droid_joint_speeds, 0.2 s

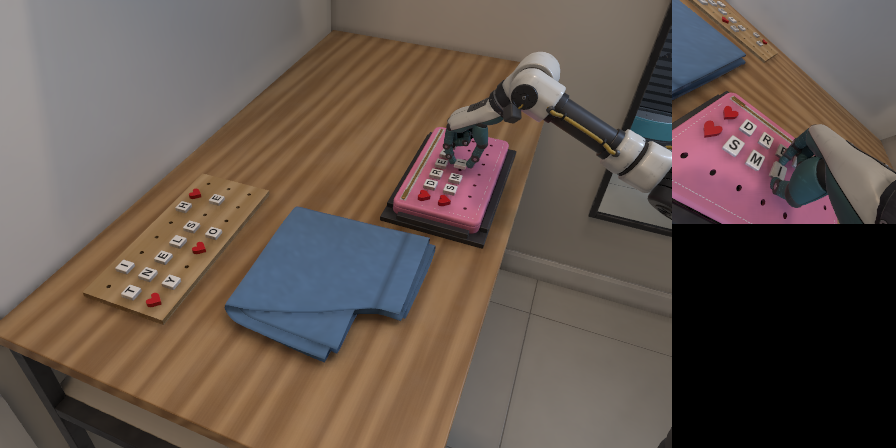R joints 36 54 79 52 -76 -5, 535 -579 67, -1 0 -100, 100 -8 -1, 10, tips 16 29 125, 16 63 126, 7 45 62, -11 43 56, -22 42 51. Torso joints 259. Base. Camera 472 404 710, 24 -72 -65, -95 -32 0

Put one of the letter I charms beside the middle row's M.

[-0.02, -0.02, -0.02, -0.01, 0.03, -0.01, 1.00, 0.000, 0.000, 0.000, 0.000, 0.000, 0.000, 0.000, 0.000, 0.000, 0.000, 0.000, 0.000, 0.000, 0.000, 0.000, 0.000, 0.000, 0.000, 0.00]
